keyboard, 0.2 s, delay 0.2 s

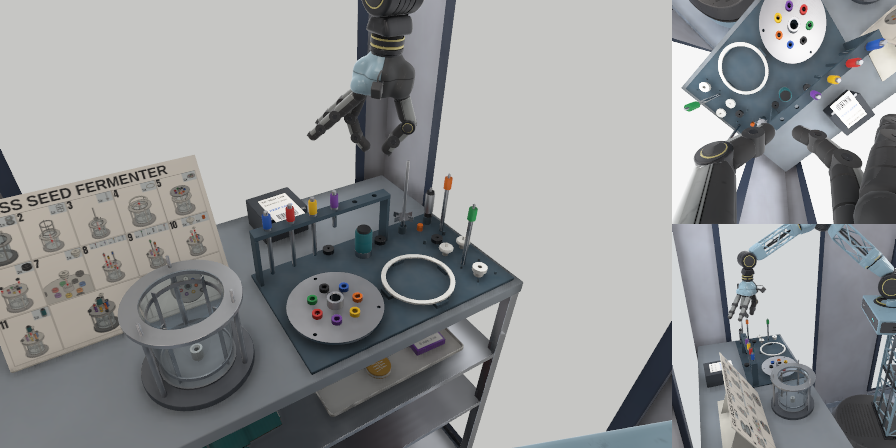R 76 398 843, -6 100 1, -96 -6 26, 22, tips 0 -25 175, 30 122 159, 0 21 178, -30 124 157. Camera 690, -1 58 82, 100 1 0

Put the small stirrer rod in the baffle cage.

> d31 f3 w28 z4
